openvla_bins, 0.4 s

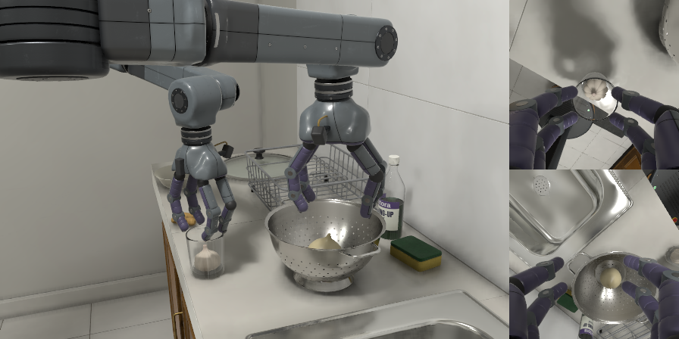R 140 53 830, 8 94 34, -91 -6 40, 88, tips 22 -54 176, 22 53 176, -22 53 176, -22 -53 176. L -107 114 1009, 3 95 32, 73 20 -66, 49, tips 23 34 176, 22 -34 175, -22 -35 176, -22 34 176. Camera 535, -3 -95 -32

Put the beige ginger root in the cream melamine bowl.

128 128 128 128 128 128 148 128 128 128 128 128 128 128 128 128 128 128 128 116 101 158 126 93 116 127 128 137 128 128 119 128 128 120 128 128 137 128
